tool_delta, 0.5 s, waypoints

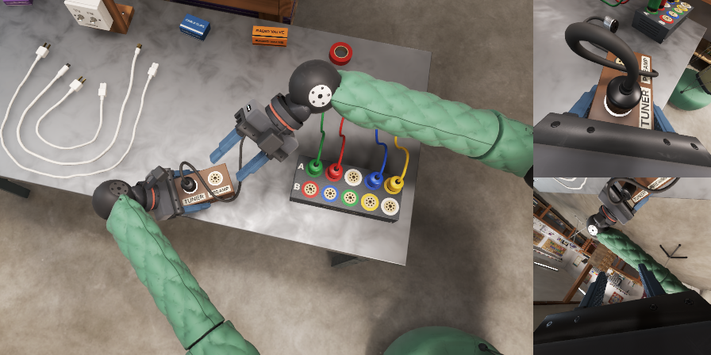R -64 697 221, -71 49 -51, 68 66 -32, 56. L -158 946 236, 76 59 26, 32 1 -95, 75. Camera 967, 1 96 27, 100 -1 0

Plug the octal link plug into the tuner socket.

R500500500 L501501498500499500535
